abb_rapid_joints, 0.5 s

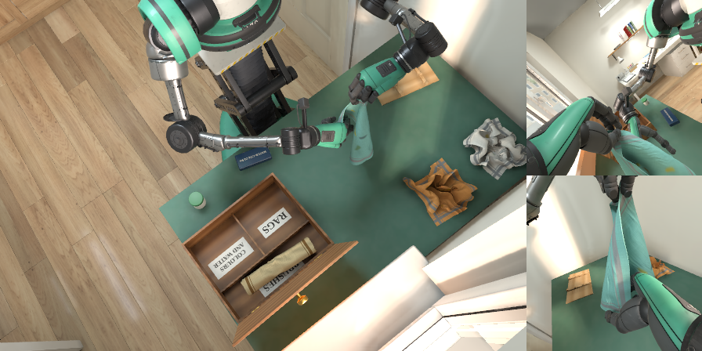R joints 38 26 -43 98 78 -62 16, 426 62 990, -44 54 -72, 76 65 1, 12, tips 15 33 124, 24 60 125, 6 61 125, -10 40 65, -21 39 58. L joints 59 31 -29 86 109 -93 -53, 472 80 1170, -6 -42 -91, 15 89 -42, 0, tips 16 -45 121, 23 -54 124, 5 -54 124, -10 -43 56, -22 -42 51. Torso joints 334. Base. Camera 867 -359 2203, -34 11 -93, 58 80 -12
T_ROB_R: MoveAbsJ [37.9,25.7,-43.4,98.3,78.2,-62.2,15.7], vmax, fine, tool0;
T_ROB_R: g_MoveTo 12.1;
T_ROB_R: Set_thumb [15.2,33.4,124.3];
T_ROB_R: Set_index [24.1,59.9,125.4];
T_ROB_R: Set_middle [6.3,61.0,124.9];
T_ROB_R: Set_ring [-9.6,40.2,64.6];
T_ROB_R: Set_little [-21.2,38.7,58.4];
T_ROB_L: MoveAbsJ [59.0,30.8,-28.7,85.8,108.7,-92.5,-53.0], vmax, fine, tool0;
T_ROB_L: g_MoveTo 0.0;
T_ROB_L: Set_thumb [16.3,-44.5,121.2];
T_ROB_L: Set_index [23.1,-54.0,123.8];
T_ROB_L: Set_middle [5.5,-53.8,123.6];
T_ROB_L: Set_ring [-10.5,-42.6,55.8];
T_ROB_L: Set_little [-22.0,-41.9,50.8];
Set_torso [333.5];
Set_base [0.0,0.0,0.0];

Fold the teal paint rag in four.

T_ROB_R: MoveAbsJ [38.0,25.9,-43.0,97.7,78.9,-62.5,14.9], vmax, fine, tool0;
T_ROB_R: g_MoveTo 13.9;
T_ROB_R: Set_thumb [15.4,31.9,124.0];
T_ROB_R: Set_index [23.3,61.4,124.8];
T_ROB_R: Set_middle [6.4,61.1,124.9];
T_ROB_R: Set_ring [-9.6,40.6,65.8];
T_ROB_R: Set_little [-21.2,38.7,59.4];
T_ROB_L: Set_thumb [16.3,-49.0,119.4];
T_ROB_L: Set_index [22.9,-51.5,122.5];
T_ROB_L: Set_middle [6.1,-51.2,122.5];
T_ROB_L: Set_ring [-10.7,-42.7,55.7];
T_ROB_L: Set_little [-21.3,-41.1,51.4];
Set_base [0.2,0.0,0.0];
